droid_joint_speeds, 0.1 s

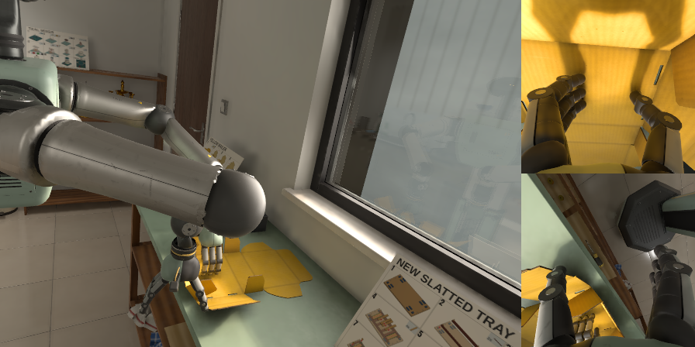R joints 83 41 -110 121 -71 -14 12, 370 -178 76, -5 1 -100, -92 39 5, 126, tips 0 -75 146, 23 74 147, 0 74 147, -23 74 147. L joints 81 7 -115 71 -62 0 59, 541 33 20, 0 0 -100, 13 99 0, 66, tips 0 43 146, 23 -41 147, 0 -41 147, -23 -42 147. Torso joints 830. Base. Camera 145 -817 669, 52 80 -31, 85 -50 15

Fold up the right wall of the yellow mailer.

[0.13, -0.19, 0.01, 0.14, -0.10, -0.05, 0.36, 0.00, 0.000, 0.000, -0.012, 0.000, 0.000, 0.000, 0.000, 0.000, 0.000, 0.000, 0.000, 0.000, -0.01, 0.00, 0.00, -0.01, 0.00, 0.00, 0.00, 0.48, 0.000, 0.000, 0.000, 0.000, 0.000, 0.000, 0.000, 0.000, 0.000, 0.000, 0.000, 0.000, 0.004, 0.000, 0.000, 0.00]
